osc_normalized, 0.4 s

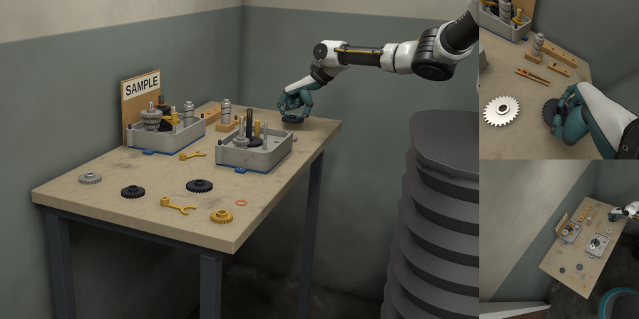R 438 -664 829, 4 13 -99, 95 -32 0, 7, tips 17 31 107, 19 62 109, 6 44 63, -10 42 57, -21 41 52. Base. Camera 234 798 1261, 22 -91 -36, -97 -25 4

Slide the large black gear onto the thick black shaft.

[0.101, 0.275, 0.252, -0.066, -0.057, 0.192, 1.00, 0.000, 0.000, 0.000, 0.000, 0.000, 0.000, 0.000, 0.000, 0.000, 0.003, 0.006, -0.006, -0.005, 0.008, -0.007, 0.000, 0.000, 0.000]
